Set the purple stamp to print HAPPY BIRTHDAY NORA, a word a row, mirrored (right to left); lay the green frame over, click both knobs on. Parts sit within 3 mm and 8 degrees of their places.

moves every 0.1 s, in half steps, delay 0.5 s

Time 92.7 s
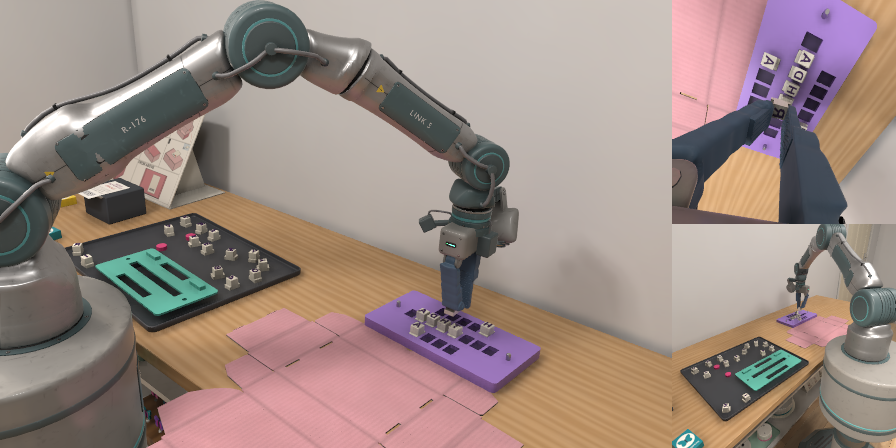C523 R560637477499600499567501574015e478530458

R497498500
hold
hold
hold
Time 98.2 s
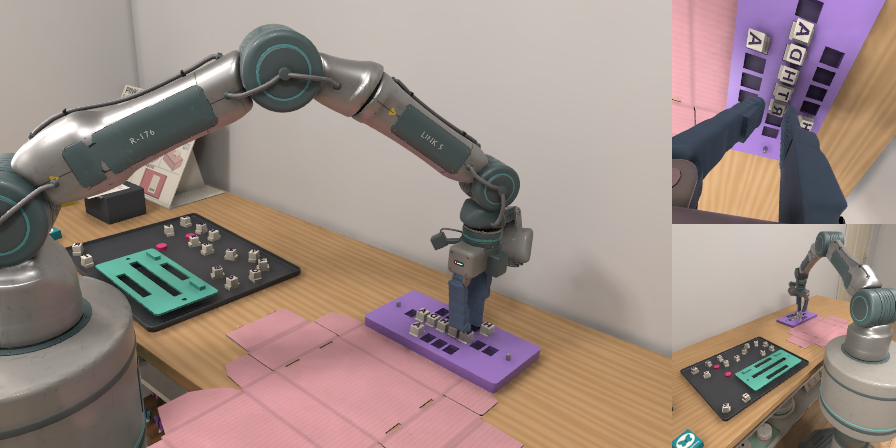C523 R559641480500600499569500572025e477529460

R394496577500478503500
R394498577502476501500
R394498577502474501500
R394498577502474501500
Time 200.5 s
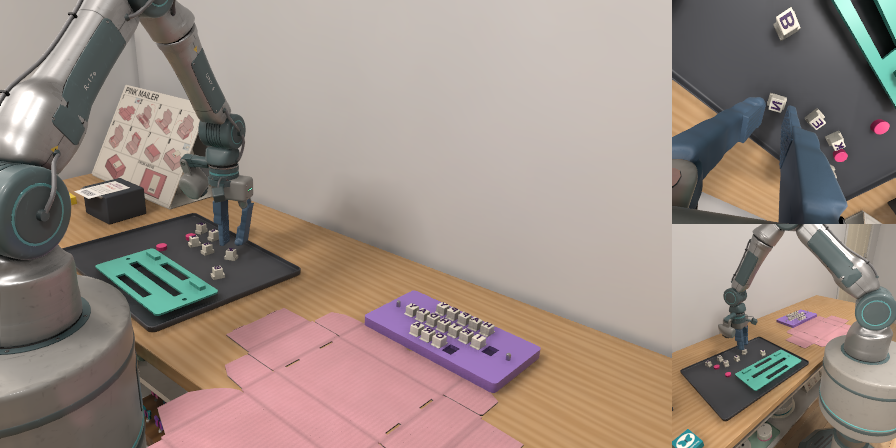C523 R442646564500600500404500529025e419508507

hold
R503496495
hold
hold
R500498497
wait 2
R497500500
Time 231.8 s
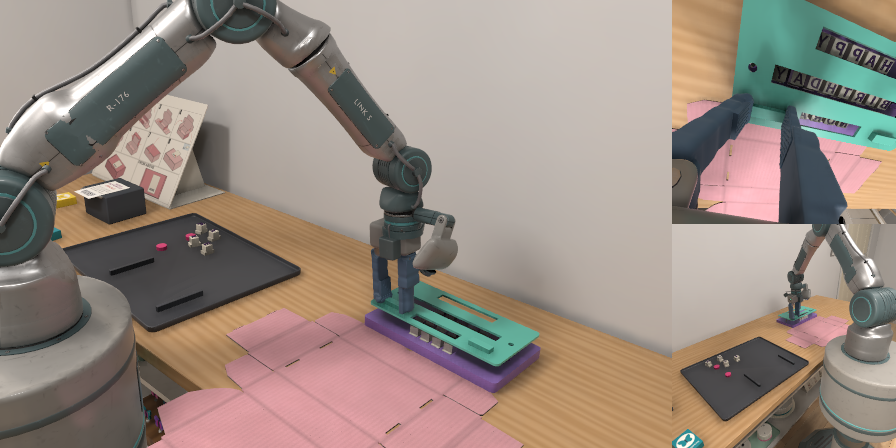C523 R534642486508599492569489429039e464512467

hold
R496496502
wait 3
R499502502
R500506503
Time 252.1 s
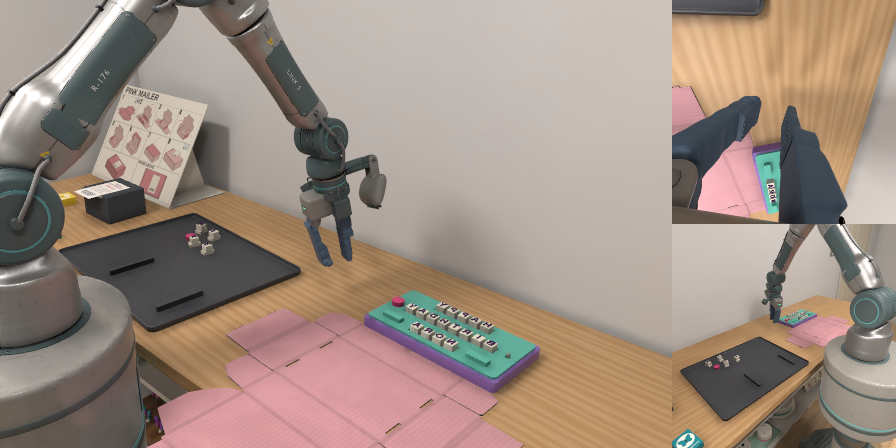C523 R502636530519598508588479542030e440501484

R396498571500498503500
R396498571
R398498572
R396500571
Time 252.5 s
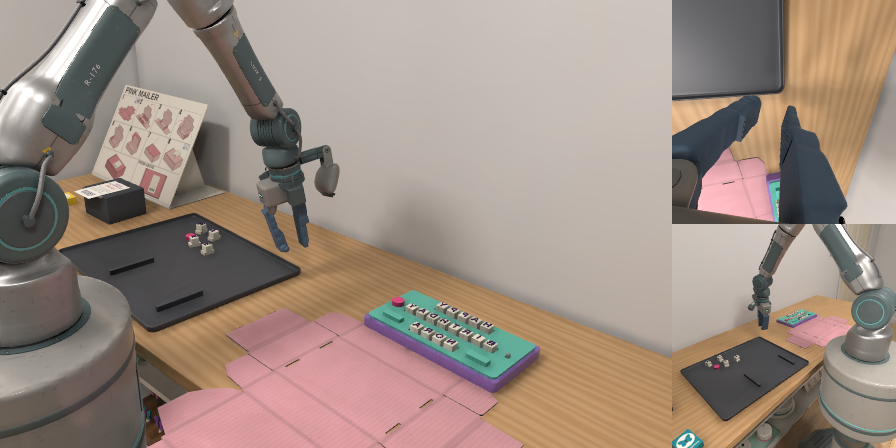C523 R480636546519598508588480543030e429500492

R398500572500498503500
R399504571
R400510569
R407520562
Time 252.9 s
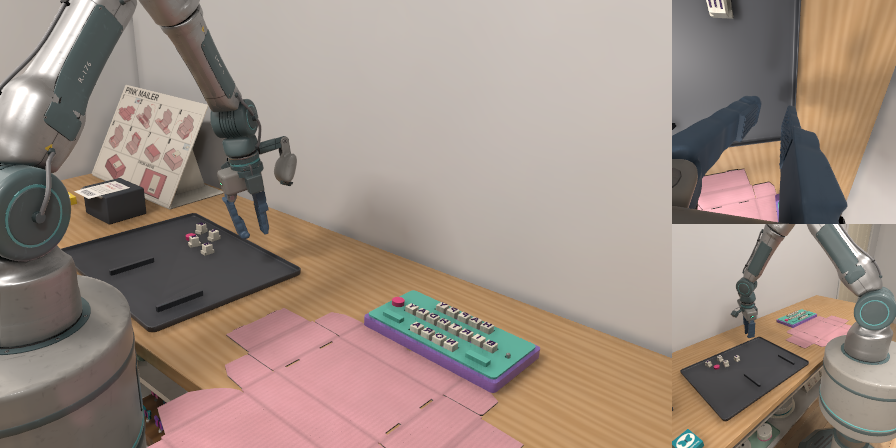C523 R457636562518598508588480543030e417501501

R422528552
R450534533
R474534516
R491524506
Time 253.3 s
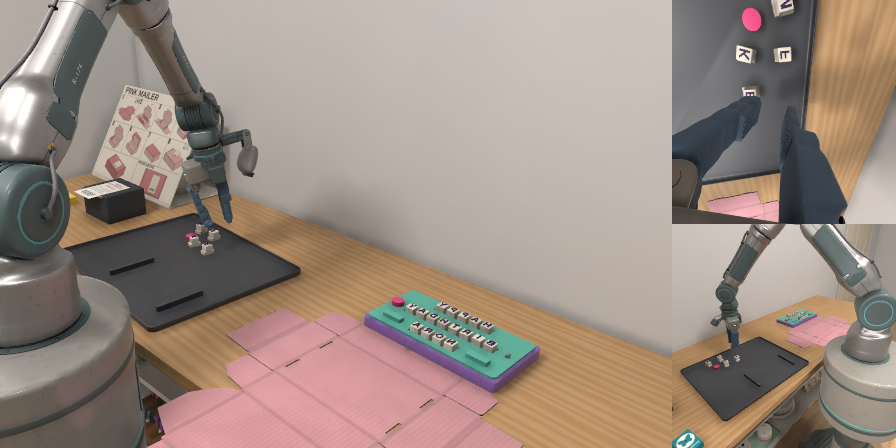C523 R435637578517598508588481544030e406506509

R497512500
R500504497
hold
hold
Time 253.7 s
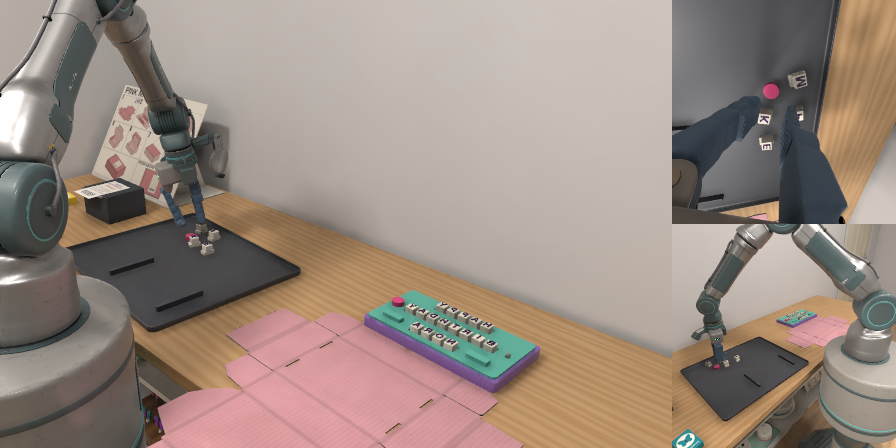C523 R420644588517598507588481544030e400513517

R500498497
hold
hold
hold
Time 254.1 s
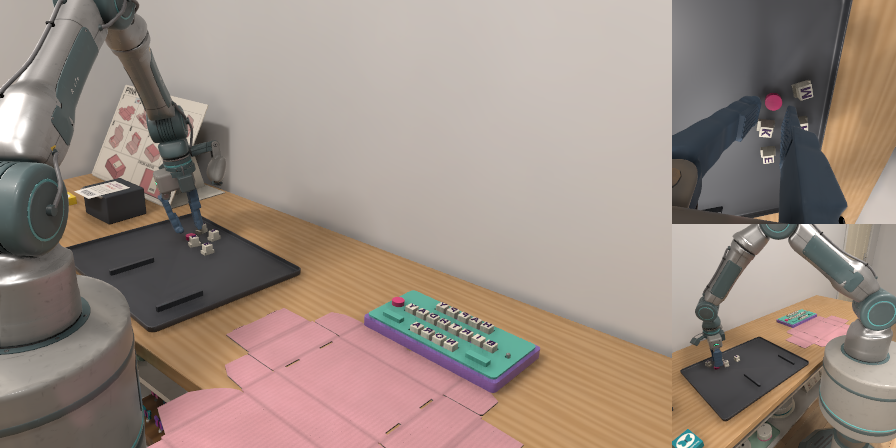C523 R420647588517598508588481544030e400514518

hold
hold
R502496497
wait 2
R500498497
hold
R500500497
R500508497
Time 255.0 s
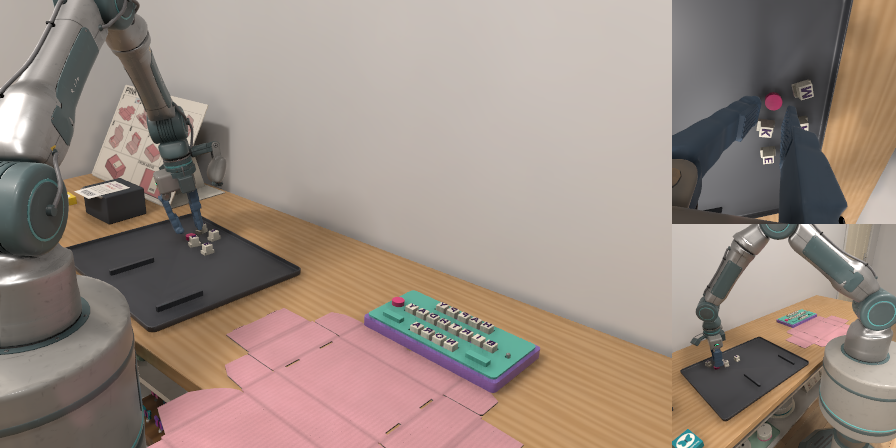C523 R420647588517598508588481544030e400514518

R501518498
R501522498
R501520498
R500514497
R500508497
hold
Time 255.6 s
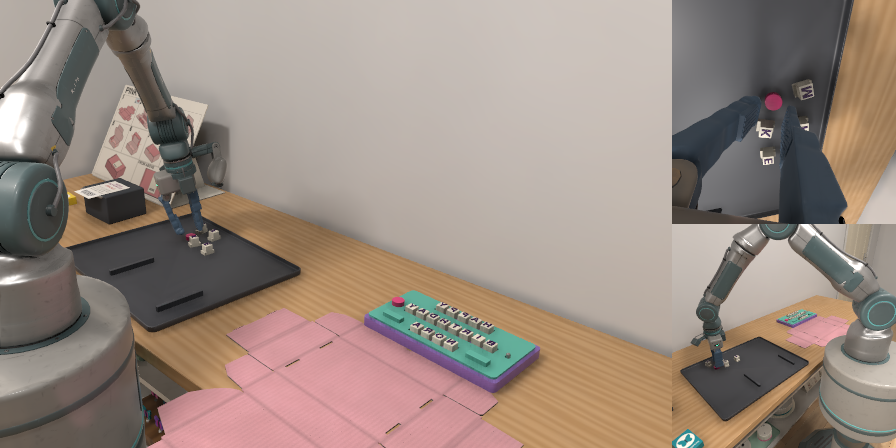C523 R420649588517598508588482544030e401516519

R500500497
hold
hold
R500498497500500500471
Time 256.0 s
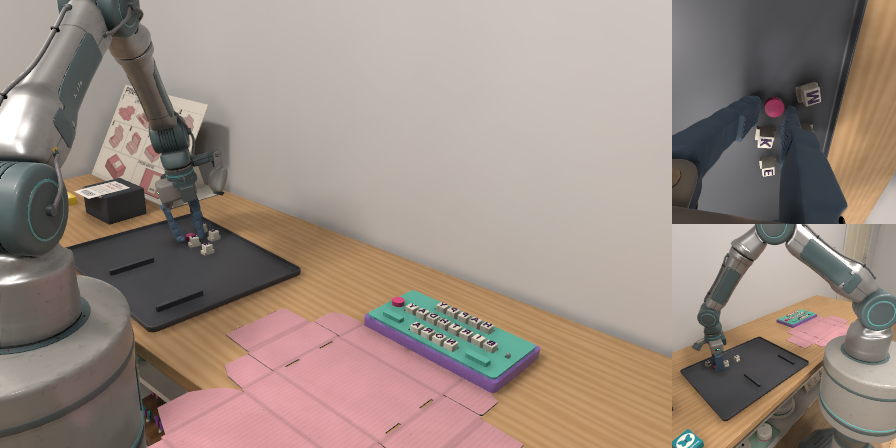C523 R420653588517598508588482544030e401518520

hold
hold
R501498498
hold
hold
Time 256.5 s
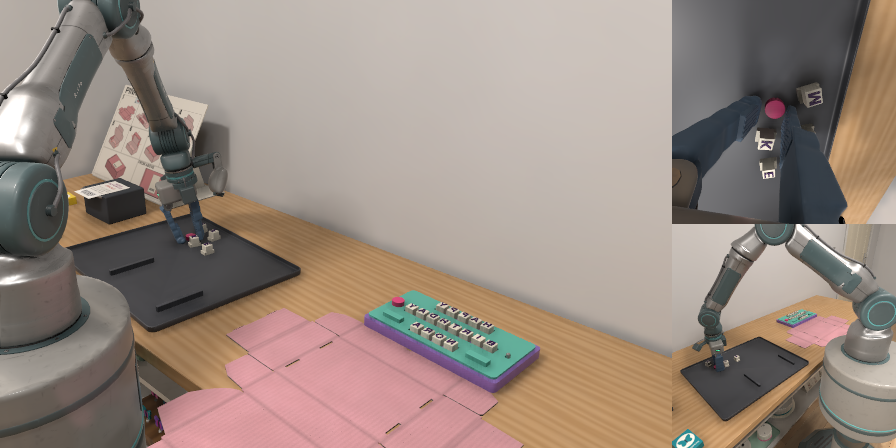C523 R420654588516598508588482544029e401518521

hold
R500484497
R501464496
R507440490500498500500
R520426482
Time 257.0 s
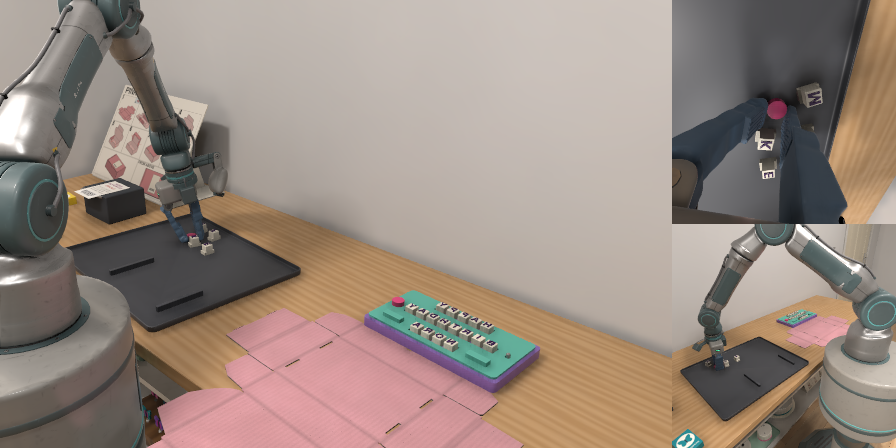C523 R420654588516598508588482544022e401518521

R549428458500496500500
R579442436500494500500
R598464420500494500500
R602480418500492500500
R600490416498492499500
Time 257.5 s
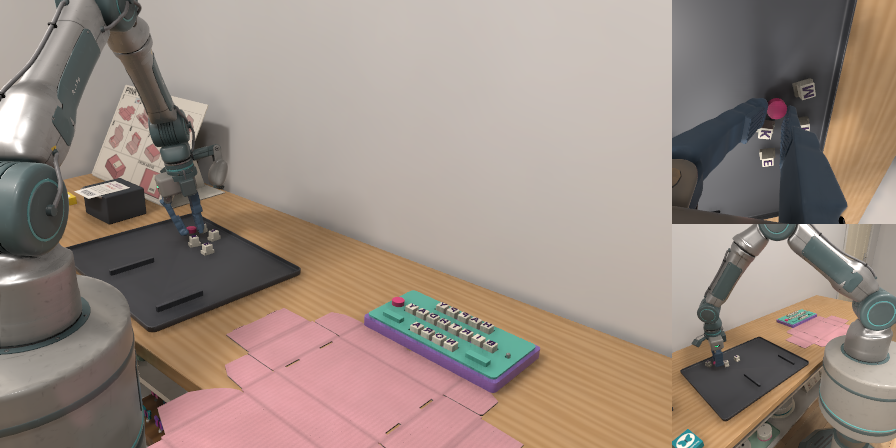C523 R421645587516598508587482545022e402511515

R601494415498492499500
R601496415500490497500
R603498416501490498500
R603498416501490498500
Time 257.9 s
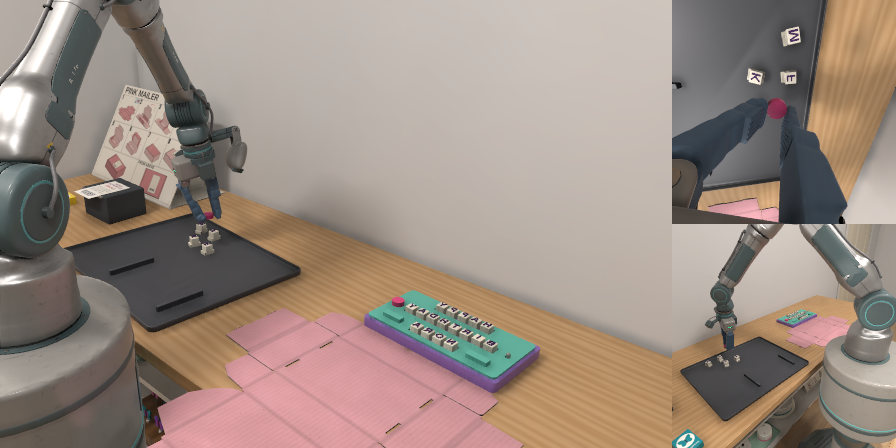C523 R439635573516598509586482548022e411501503

R603498416498488499500
R603496416500488497500
R603496416500488497500
R603496416500488497500
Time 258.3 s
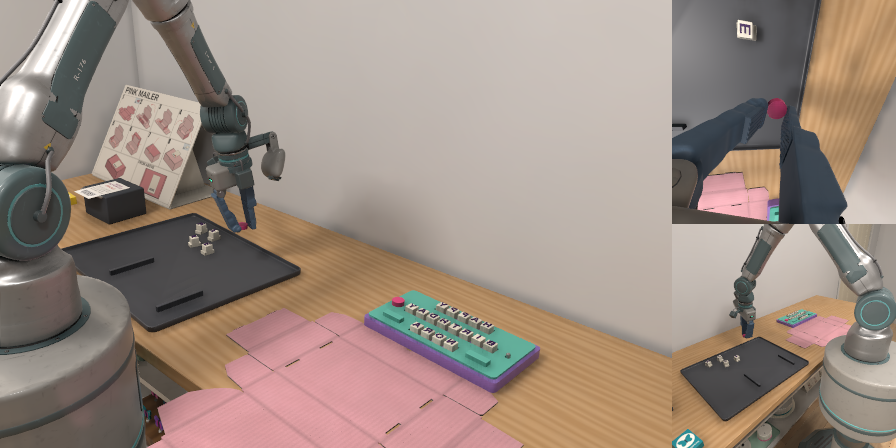C523 R461634556515598511582481555022e423498493

R605498417500488497500
R603498416501488498500
R602498418500488500500
R604498419500488497500
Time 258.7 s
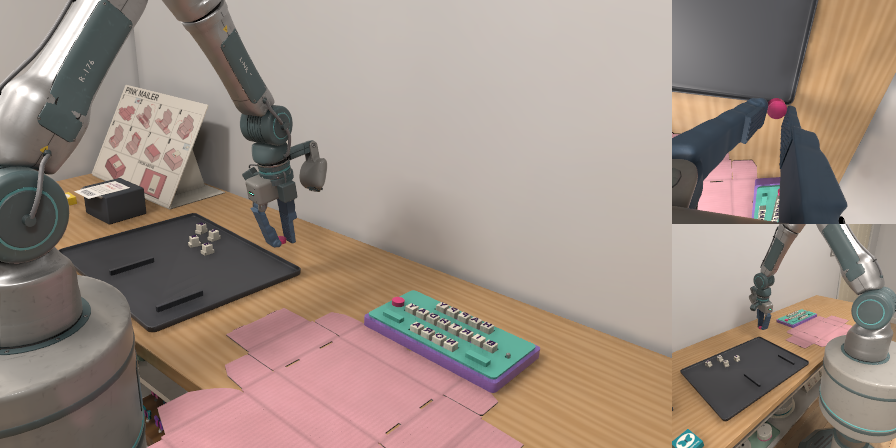C523 R484634538515598512577481562022e434497484

R604498419500488497500
R602498418500490497500
R602498418500490497500
R602498418500490497500
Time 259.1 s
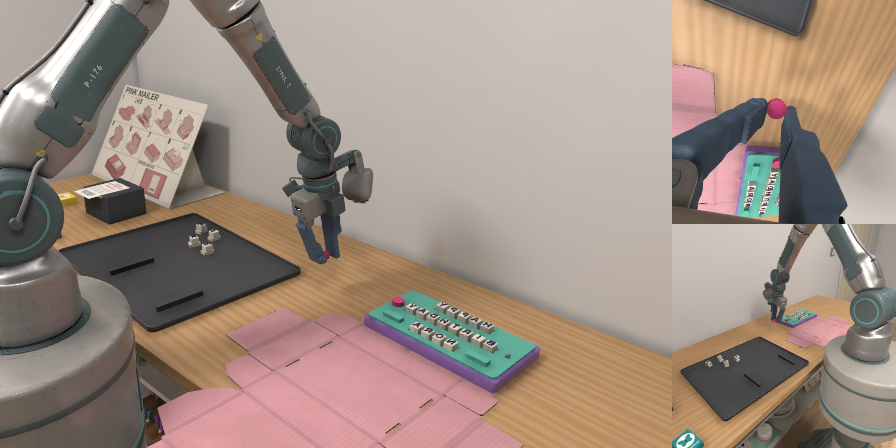C523 R506634520514598514571480568022e446500474

R604496419501490498500
R602496420501490498500
R601498419500490497500
R601502419500492497500
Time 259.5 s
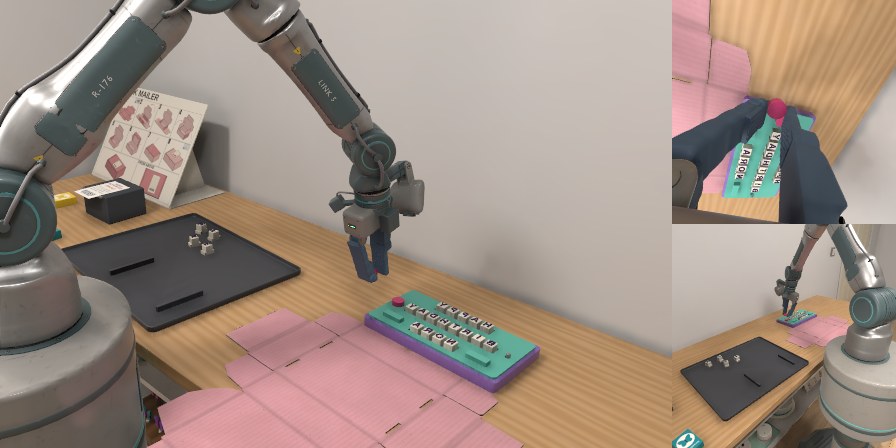C523 R529634502513598515564480574022e458506465

R600506421500494497500
R589514428500494497500
R575520438500494497500
R552526458
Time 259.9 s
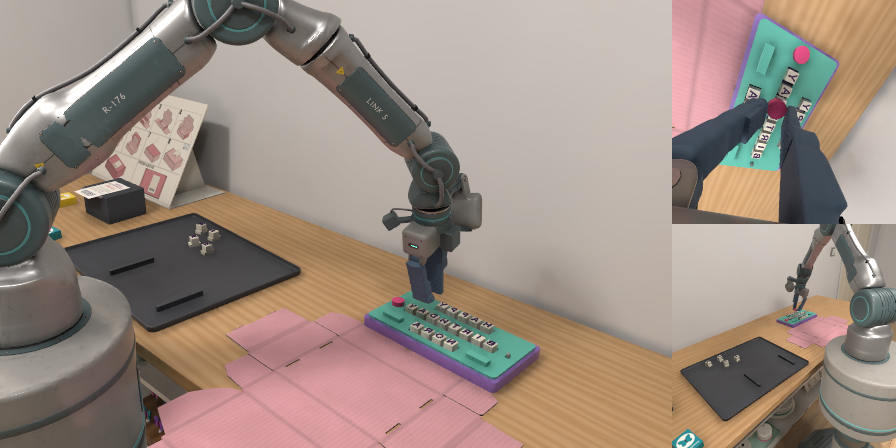C523 R552634484512598517558480579022e470516455

R529528476
R510522492
R501512498
hold
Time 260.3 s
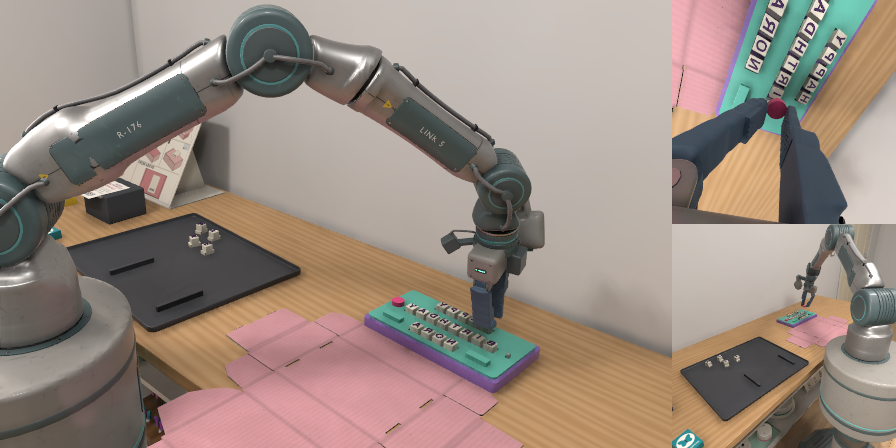C523 R573637468511598517554480582022e481532447

R497500500
hold
hold
hold
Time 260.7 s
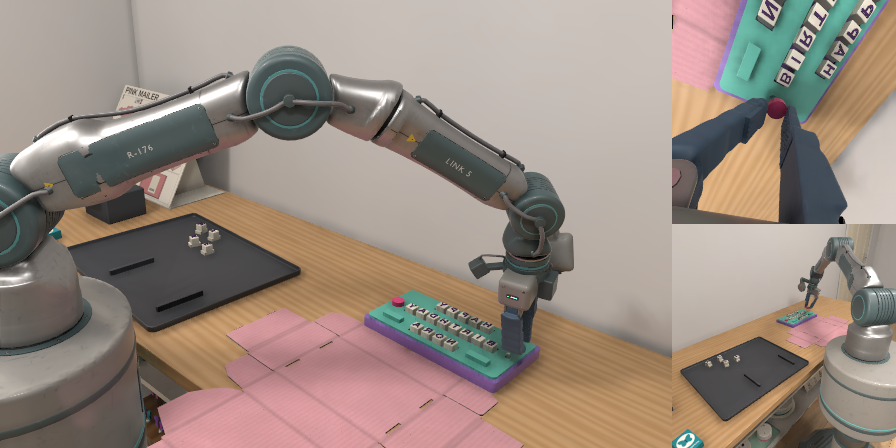C523 R579643463512598517553479582022e484539446

R496496502500498500500
hold
R496500499
R495508497
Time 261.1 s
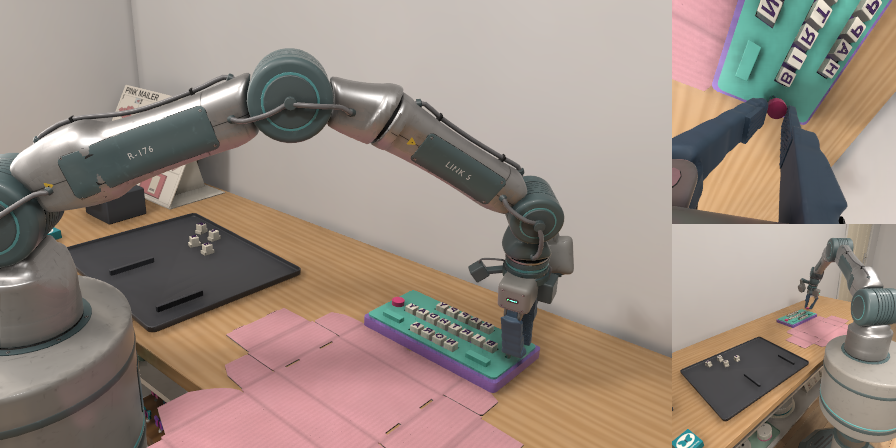C523 R579643463512598517553479582022e485539446

R495510497
R496506499
R497502500
hold
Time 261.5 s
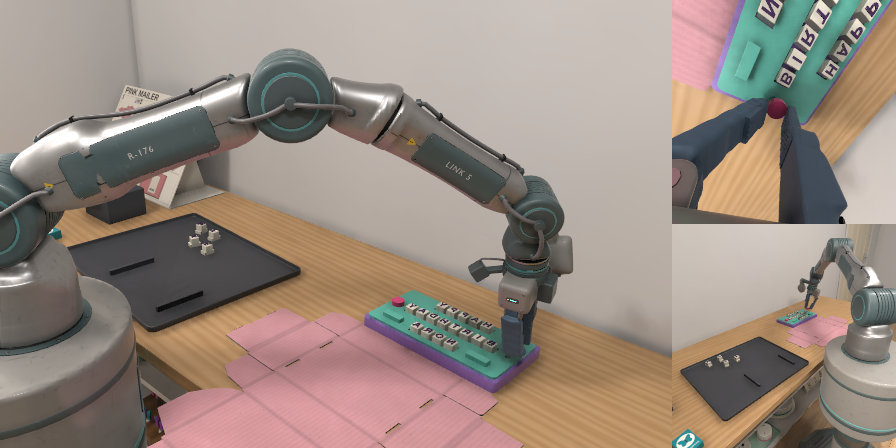C523 R579643463512598517552479583022e485539446

hold
hold
hold
hold
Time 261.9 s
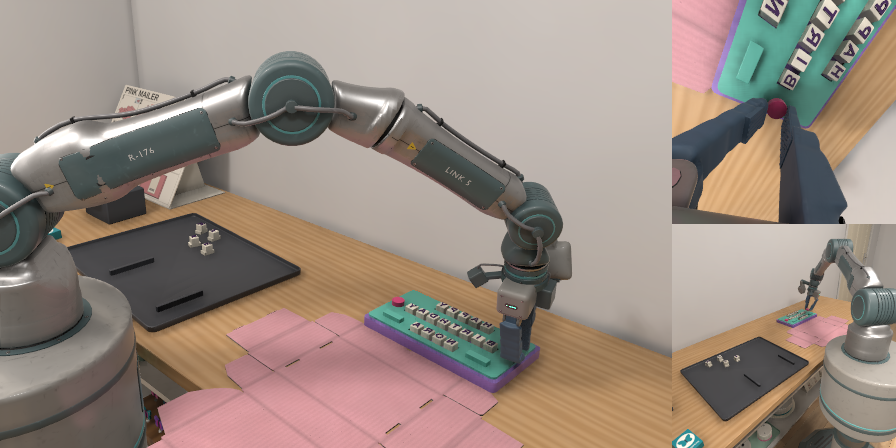C523 R578646462512598517552479583022e485540445

R493496503
hold
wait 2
R496500502
R493502503
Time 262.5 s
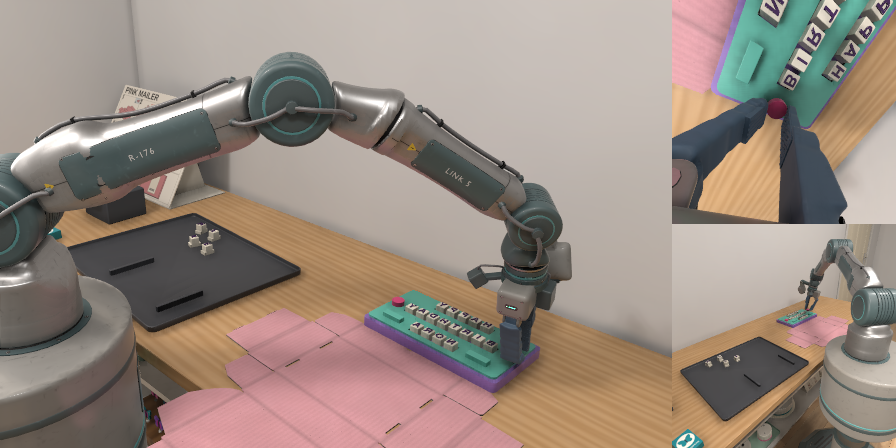C523 R578646463512598517552479583022e485540445

R493500503
hold
R497498500
R497502500
R497506500
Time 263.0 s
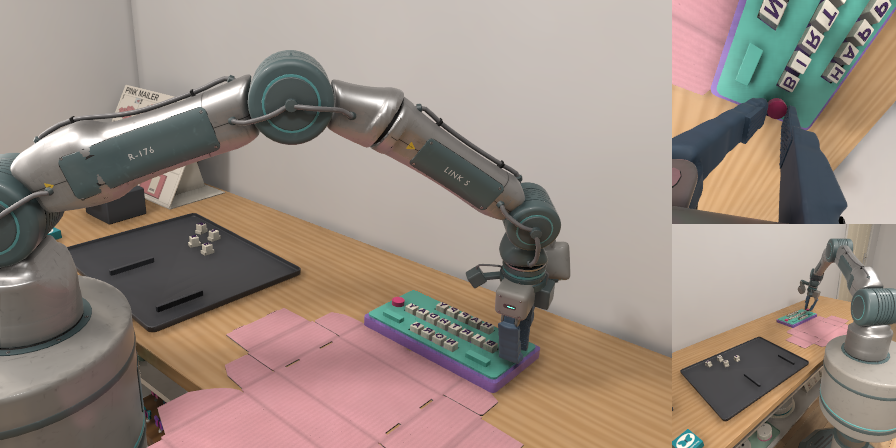C523 R578646463512598517552479583022e485540446

R497506500
R497508500
hold
hold
